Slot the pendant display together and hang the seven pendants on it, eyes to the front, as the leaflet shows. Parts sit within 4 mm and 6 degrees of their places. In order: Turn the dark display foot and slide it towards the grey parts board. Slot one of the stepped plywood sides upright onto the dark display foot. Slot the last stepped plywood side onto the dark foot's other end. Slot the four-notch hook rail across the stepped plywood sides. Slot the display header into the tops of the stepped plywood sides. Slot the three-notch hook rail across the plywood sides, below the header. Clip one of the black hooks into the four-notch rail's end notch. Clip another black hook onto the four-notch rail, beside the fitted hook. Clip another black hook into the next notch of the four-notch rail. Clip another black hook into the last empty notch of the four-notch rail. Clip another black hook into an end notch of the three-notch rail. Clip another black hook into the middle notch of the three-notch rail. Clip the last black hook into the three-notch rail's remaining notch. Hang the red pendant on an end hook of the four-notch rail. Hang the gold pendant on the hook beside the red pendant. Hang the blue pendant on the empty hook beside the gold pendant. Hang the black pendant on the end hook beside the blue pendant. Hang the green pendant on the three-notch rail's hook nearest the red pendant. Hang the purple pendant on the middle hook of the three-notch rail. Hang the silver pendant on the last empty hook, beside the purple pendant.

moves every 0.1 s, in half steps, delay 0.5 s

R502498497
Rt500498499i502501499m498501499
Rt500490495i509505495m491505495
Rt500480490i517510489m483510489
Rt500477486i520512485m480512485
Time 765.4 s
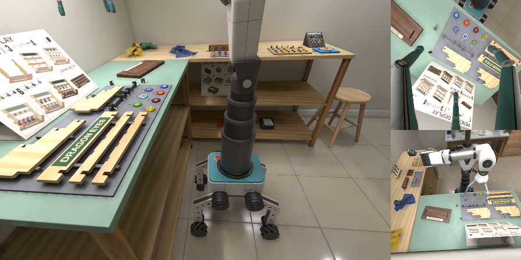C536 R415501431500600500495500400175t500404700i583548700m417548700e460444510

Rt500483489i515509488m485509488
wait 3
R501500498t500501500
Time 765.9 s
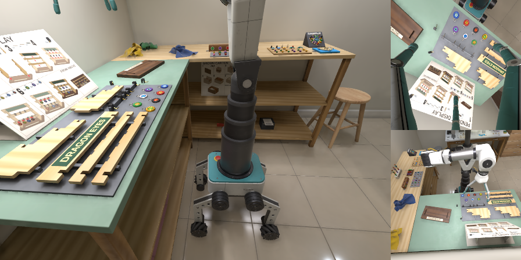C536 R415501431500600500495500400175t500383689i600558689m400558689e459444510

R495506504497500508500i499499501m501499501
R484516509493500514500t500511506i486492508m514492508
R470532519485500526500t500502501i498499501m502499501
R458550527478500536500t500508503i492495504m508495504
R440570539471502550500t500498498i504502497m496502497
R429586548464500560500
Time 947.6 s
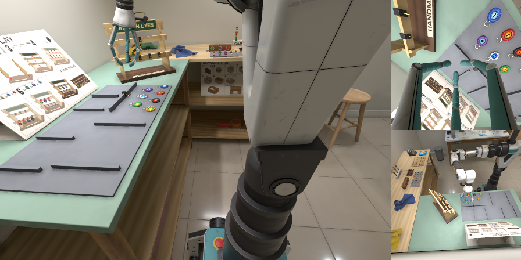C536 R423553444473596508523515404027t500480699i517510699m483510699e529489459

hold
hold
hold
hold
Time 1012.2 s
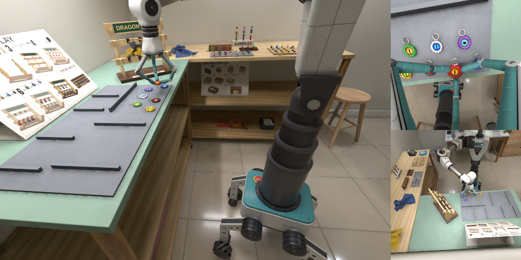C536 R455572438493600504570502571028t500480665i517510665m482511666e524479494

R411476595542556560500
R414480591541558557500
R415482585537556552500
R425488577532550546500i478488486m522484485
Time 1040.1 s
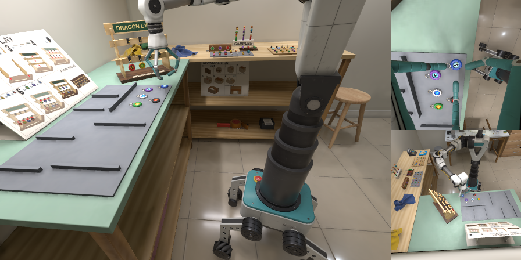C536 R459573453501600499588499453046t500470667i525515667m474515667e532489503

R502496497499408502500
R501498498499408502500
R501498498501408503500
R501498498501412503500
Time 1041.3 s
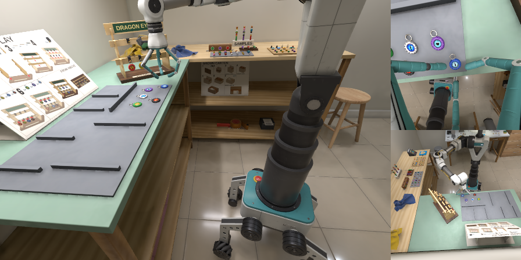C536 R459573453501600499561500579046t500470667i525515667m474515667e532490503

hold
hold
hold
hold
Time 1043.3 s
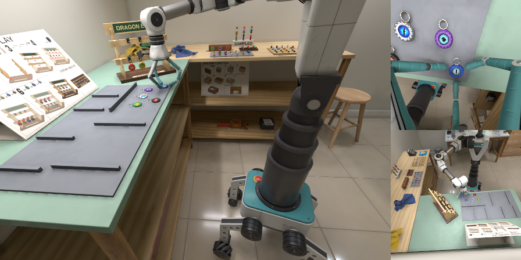C536 R459585452500600500542500591046t500470667i525515667m474515667e531495502

Rt500506497i493496497m507496497
Rt500506496i491495495m509495495
Rt500501499i496498498m504498498
Rt500500501m502499499
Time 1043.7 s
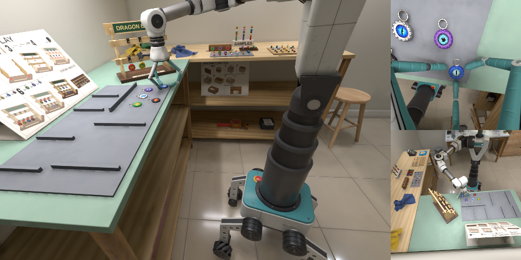C536 R459585452500600499542501591040t500474667i522513667m477513667e531496502

R501494496m503499499
R501488496i498499499m502499499
R502470497
R501454498t500503500i496498499m504498499
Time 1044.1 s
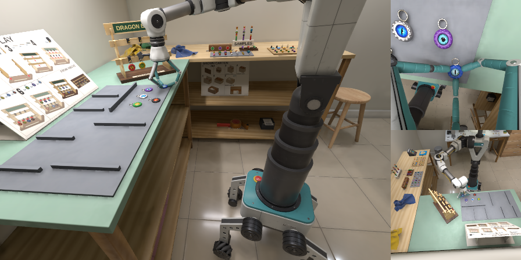C536 R459585452500600499542501591029t500480665i518510666m481510666e531496502

R501444498t500504499i495498499m504498499
R501446498t500505498i494497498m505497498
R501462498t500505497m506496497
Rt500506497i493496496m507496497
Rt500507497i492495496m508495497
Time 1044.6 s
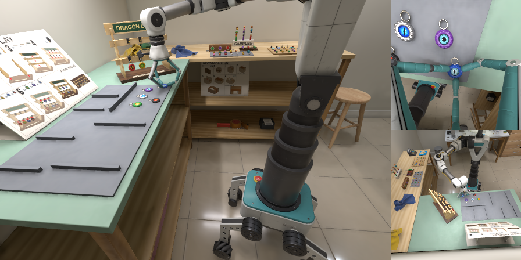C536 R459582452500600499542501591028t500479666i517510666m482510666e532494503

Rm509495496
Rt500508496i491494495m509494495
Rt500509496i490494495m510493495
Rt500509495i489493494m511493494
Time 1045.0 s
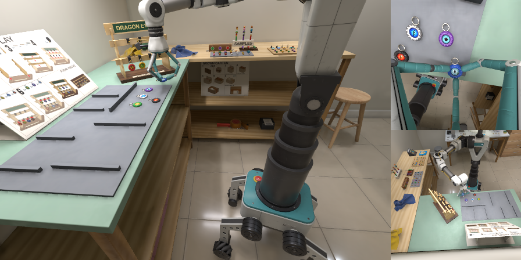C536 R459576452500600500542500591028t500479666i517510667m482511666e532491503

R497492501503506499500t500510495i488493494
R492486504507514500500i488492493m512492493
R485478511513526499500t500511494i487492493m513491493
R477472516517538500500t500512494
R471468521525552502500
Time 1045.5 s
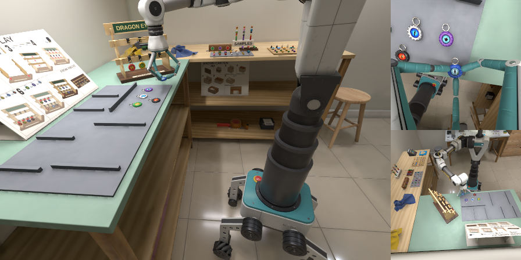C536 R459575452500600499542500591028t500479666i517510667m482511667e532491503

R465464527533562505500
R463466530539568510500
R460468533544572518500
R462472537548570525500
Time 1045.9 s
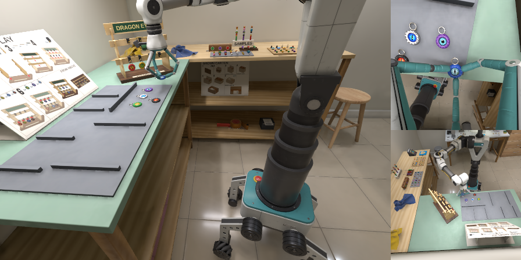C536 R457573454501600504551496586028t500479666i517510667m482510667e530489501

R467476541551566535500
R472478544553558543500
R476482549554550552500e478470465
R482484558553542560500
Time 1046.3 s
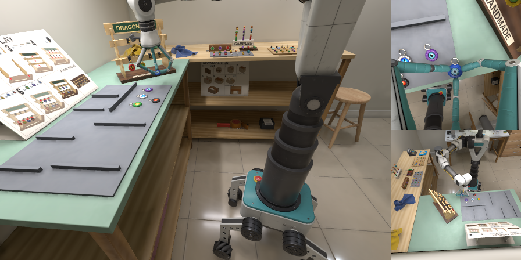C536 R451568460501597522578485561028t500480666i517510667m482511667e523484494

R485484568551532567500
R490486575546520570500
R495488581539508570500
R497490583529500564500
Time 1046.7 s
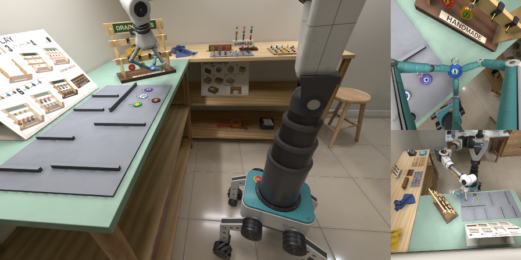C536 R446565469494587548595491528028t500480666i517510667m482511667e518479488

R499494577521494555500
R499496562513492541500
R500498546510492528500
R501498527
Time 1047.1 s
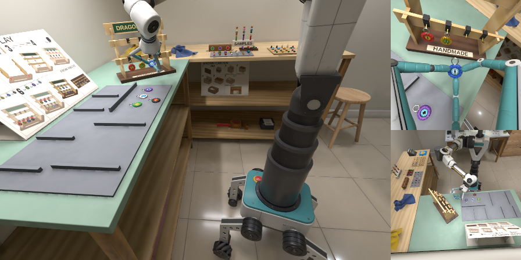C536 R443561482474566571597520516028t500480666i517510667m482511667e519476488

R501498513503498509500
hold
hold
hold
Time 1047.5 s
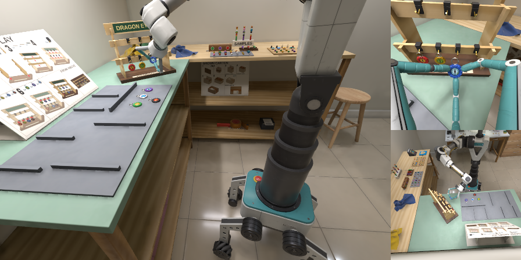C536 R441560494457550575588542522028t500480666i517510667m482511667e524476495

hold
hold
hold
hold
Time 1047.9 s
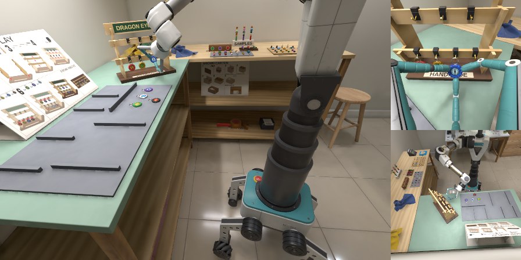C536 R441560496454548575586546523028t500480666i517510667m482511667e526476496

R497504505502498501500
R492514512505498503500
R488522521509498504500
R487526523511498505500t500511494i487491493m512490493
R488522521
R490518518508500506500
R493516514507500505500
R493514510507500505500
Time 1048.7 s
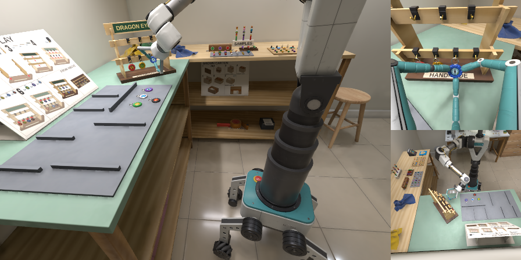C536 R440561497453546576585546524028t500480666i517510667m482511667e525478496

R495508507
hold
hold
hold
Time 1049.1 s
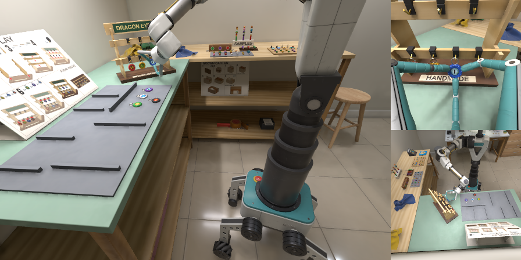C536 R438565501452541578584547527028t500479666i517510667m482510667e524481495

hold
hold
R501496498t500509496i491494495m509493495
R500494500t500503499i497498499m503498499
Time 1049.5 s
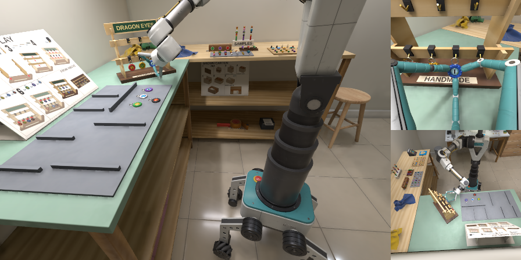C536 R437566502452539578583548528028t500479666i517510667m482510667e523482494

Rt500499500i501500500m499500500
R500492500t500498500i501501500m499501500
Rt500497500i502501500m498501500
Rt500497500i503502500m497502500
